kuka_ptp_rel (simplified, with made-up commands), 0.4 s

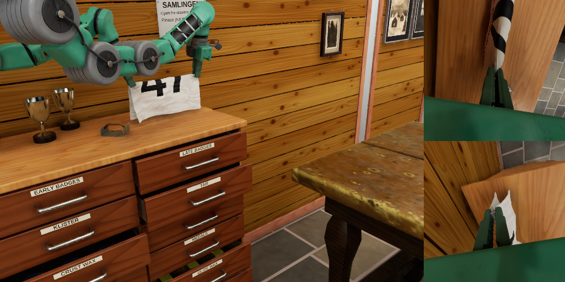R joints 37 45 29 38 146 133 160, 569 -595 1079, 24 13 -96, -85 -46 -28, 7. L joints -52 51 28 28 152 108 134, 435 -360 1081, 10 -32 -94, -90 -42 4, 3. Torso joints 345. Base. Camera -812 -496 1309, 93 -10 -34, -13 -99 -5

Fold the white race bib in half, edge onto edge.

R: PTP_REL {A1 6.07, A2 -9.22, A3 4.34, A4 7.22, A5 4.37, A6 3.36, A7 -4.45}
R: GRIP(5.7)
L: PTP_REL {A1 -3.39, A2 -4.78, A3 2.29, A4 3.67, A5 -0.26, A6 1.00, A7 2.08}
L: GRIP(5.9)
